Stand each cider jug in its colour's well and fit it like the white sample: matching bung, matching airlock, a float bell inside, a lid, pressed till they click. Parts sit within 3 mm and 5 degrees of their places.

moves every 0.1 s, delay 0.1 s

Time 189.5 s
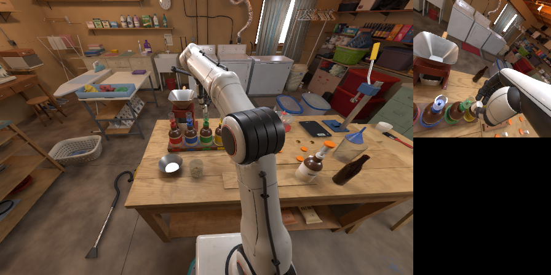C541 R494596432501600500544500590015t521547677i534584678m509583678r486558587l470557579e522545303

R453489510500493501500t501505499m500497499r499500499l500500499
R459498509501494501500
R471512506501495501500
R483521504500496501500
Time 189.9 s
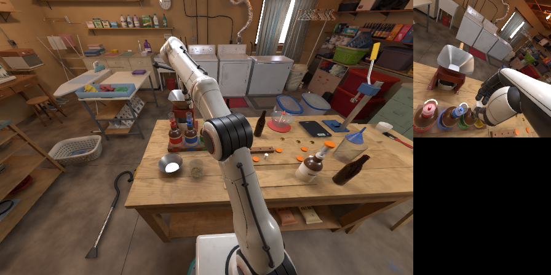C541 R473594436501600500535500594014t522547677i534584678m509583678r486558586l469557578e511555313

R493521502
R499515500
R501508498
R502503499501500501500
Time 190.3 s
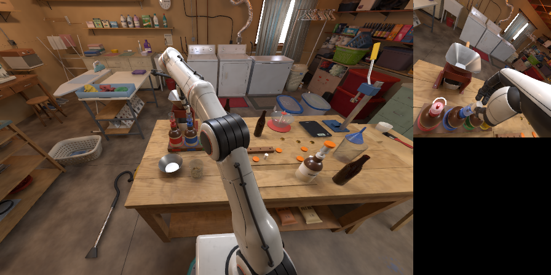C541 R470601437500600499533500594014t522547677i534584678m509583678r485558586l469557578e511555313

hold
hold
hold
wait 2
R502500498
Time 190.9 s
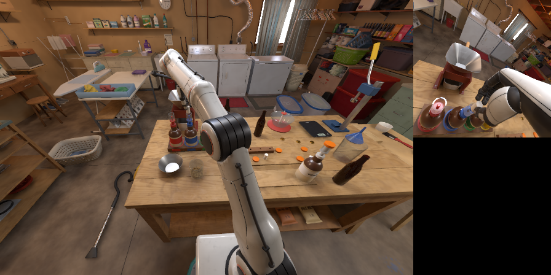C541 R471602437500600500533500594014t522547677i534584678m509583678r485558586l469557578e511555313

R504500498
hold
hold
hold
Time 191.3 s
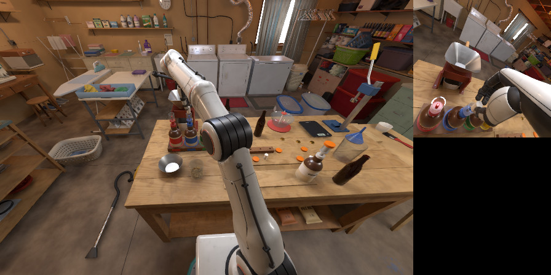C541 R471602437500600500533500594014t522547677i534584678m509583678r485558586l469557578e512554312

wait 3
R502499500503500502500
R502501501505500504500
R502501499504500503500
R501502499
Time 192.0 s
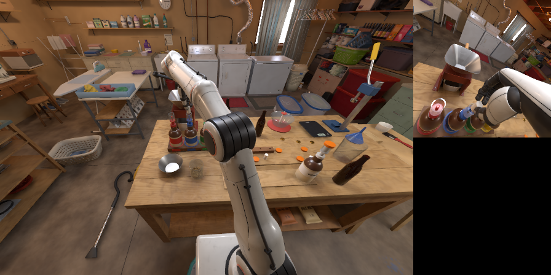C541 R471603438497600504533497594014t522547677i534584678m509583678r485558586l469557578e514551309

R500506499
R501511499
R502516498
R502516499
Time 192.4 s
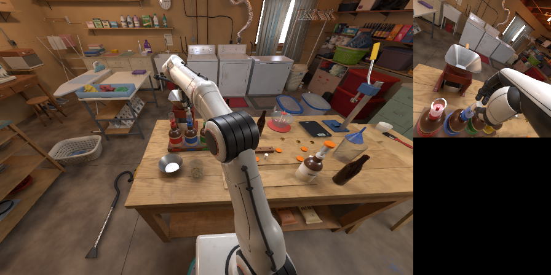C541 R471607438497600505533497594014t522547677i534584678m509583678r485558586l469557578e514551308

R501512499
R501505499t500503499m500498499
Rt500501500i500499500m500499500
Rt500499500i500501500m500501500
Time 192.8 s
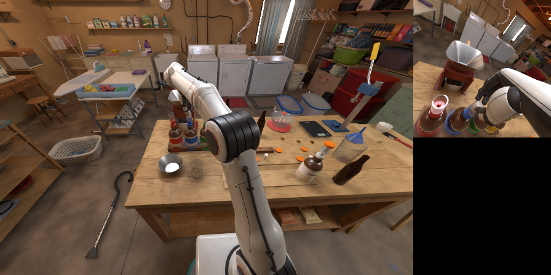C541 R471611438496600505533497594015t522547677i534584678m509583678r485558586l469557578e514551308

R501499499t500499500i500502500m500502500
Rt500498500i500502500m500502500
Rt500498500i500503500m500503500
Rt500495500i500506500m500506500r500500502l500500501
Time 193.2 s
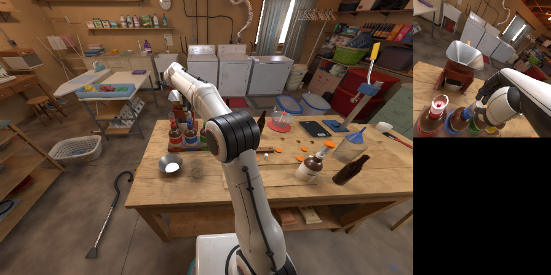C541 R471611438496600505533497594019t522545677i534586678m509585678r485558586l469557578e514551308

Rm500506500r500500503l500500502
Rt500498500r500498504l500500502
Rr500499504l501500502
R502498498t500499500i500502500m500502500l501500502
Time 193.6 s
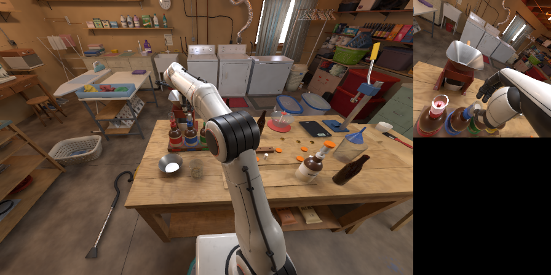C541 R471611438496600505533497594029t521541677i534591678m509591678r486557590l469557580e514551308

R502494498t500497500i500503500m500503500r500500503l501500502
R501491499r500500502l500500502
R501493499l500499502
hold
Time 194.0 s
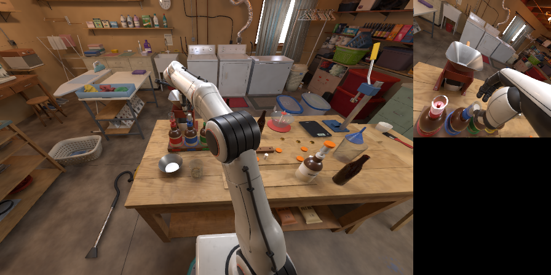C541 R471609438496600505533497594034t521539677i534594678m509594678r486557593l469557583e514551308

Rl501499501
Rl501499501
R502497499
R503487498500502500500
R507477496500504500500
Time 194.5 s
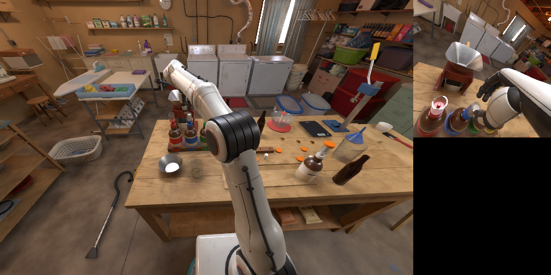C541 R471609438497600505533497594035t521538677i534594678m509594678r486557594l470555584e514551308

R517475491500505500500
R529481486500506500500
R540494482499508500500
R547506480499508500500
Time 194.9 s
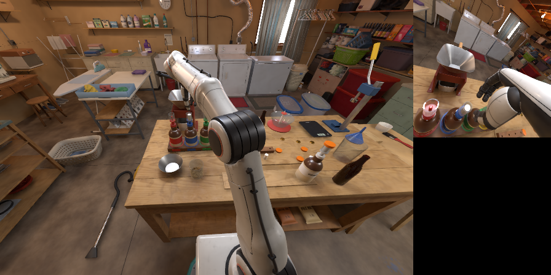C541 R480600434497600506541496591035t521538677i534594678m509594678r486557594l470555584e518546303

R549514479499508499500
R550514479499509499500
R549514480499509499500
R550515481499509499500
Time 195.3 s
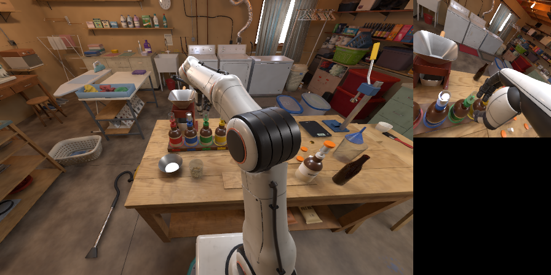C541 R501606425497600505553497585035t521538677i534594678m509594678r486557594l470555584e526539292

R550515481498509499500
R550515482498509499500
R550515483499509499500
R550515483499509499500
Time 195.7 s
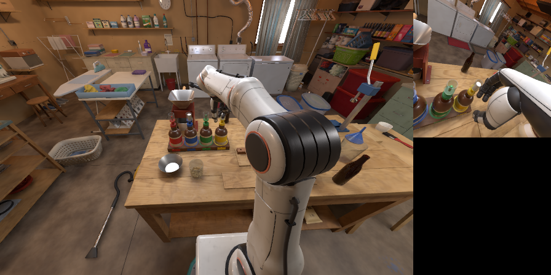C541 R522612418498600504563498577035t521538677i534594678m509594678r486557594l470555584e532537285

R551514484499509499500
R551514485499509499500
R551515487499509499500
R552515488499509499500
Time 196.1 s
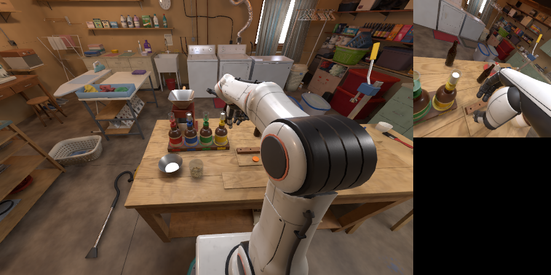C541 R544619411498600503573499568035t521538677i534594678m509594678r486557594l470555584e536535281

R551514489499509499500
R552515490499509498500
R552516492499509498500
R550517494500509499500
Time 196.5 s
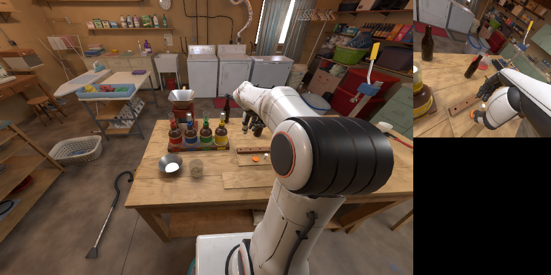C541 R566626407499600502581500558035t521538677i534594678m509594678r486557594l470555584e539536282

R549521494500509499500
R545525494499509499500
R540530495499508499500
R534535496500508498500
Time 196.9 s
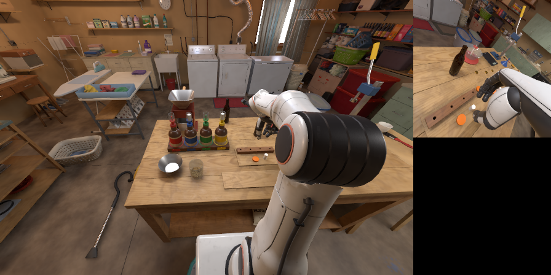C541 R587636405498600501588501547035t521538677i534594678m509594678r486557594l470555584e543538289

R528541497500508498500
R521544498500508499500
R513543498500507499500
R507539499500506499500
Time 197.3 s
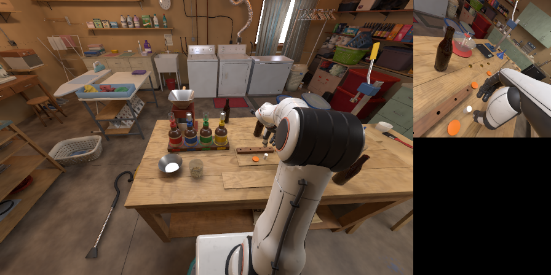C541 R598654403499600500593501536035t521538677i534594678m509594678r486557594l470555584e547542298

R502527500
R500517500
R499508499
R499504499
